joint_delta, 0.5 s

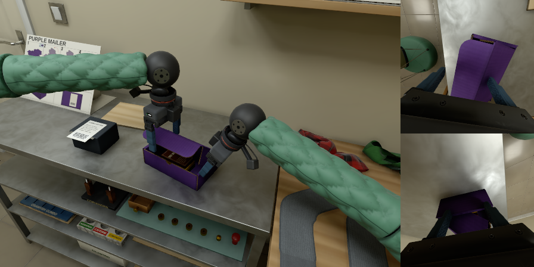R joints 86 36 -76 106 93 -77 -7, 765 -1 74, 10 41 -91, -97 23 0, 75. L joints 109 41 -96 105 105 -93 -39, 745 141 144, 0 0 -100, 98 -21 0, 98. Torso joints 478. Base. Camera 242 -136 563, 78 26 -57, 35 -94 5

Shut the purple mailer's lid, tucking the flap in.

R499498494501492498501501 L492465486430571441469458 B500500500
